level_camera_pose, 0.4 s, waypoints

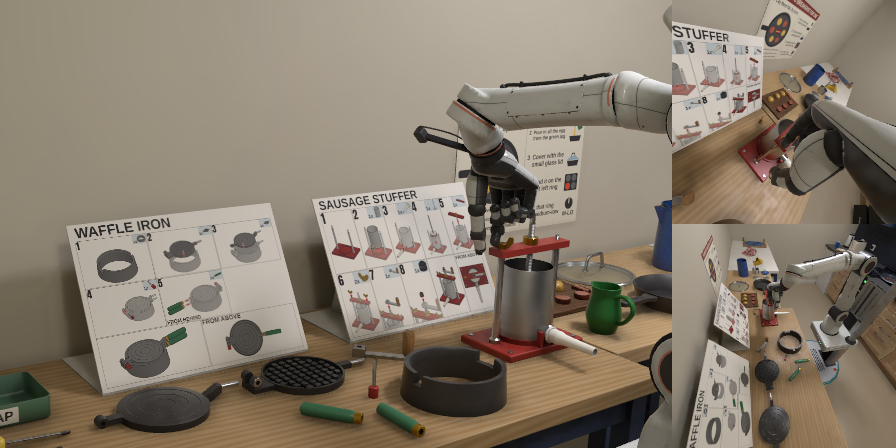R 304 455 1781, 0 100 1, 56 -1 83, 24, tips 21 34 176, 21 97 178, 9 61 105, -14 57 94, -31 56 84. Base. Camera 691, 1 24 97, 100 -4 0
R576614695500600501556499583024t500500500i500500500m500500500r500500500l500500500 B500500500

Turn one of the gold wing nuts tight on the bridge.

R578614704500600500560500580023
